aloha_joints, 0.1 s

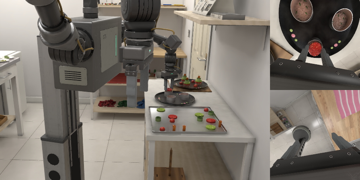R joints -9 131 13 111 -75 38 124, 386 -507 1302, 0 0 -100, 0 -100 0, 110. L joints 84 88 -114 78 -61 6 37, 301 716 943, 0 0 -100, -70 -71 0, 41. Torso joints 871. Base. Camera 541 -1146 1521, -24 92 -30, 97 25 2
[1.465, 1.537, -1.989, 1.362, -1.058, 0.103, 0.646, 0.37, -0.157, 2.284, 0.230, 1.929, -1.303, 0.659, 2.164, 1.00, 0.871, 0.000, 0.000, 0.000]

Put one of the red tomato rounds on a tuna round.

[1.440, 1.525, -2.002, 1.352, -1.020, 0.112, 0.654, 0.55, -0.157, 2.284, 0.230, 1.929, -1.303, 0.658, 2.164, 1.00, 0.871, 0.000, 0.000, 0.000]
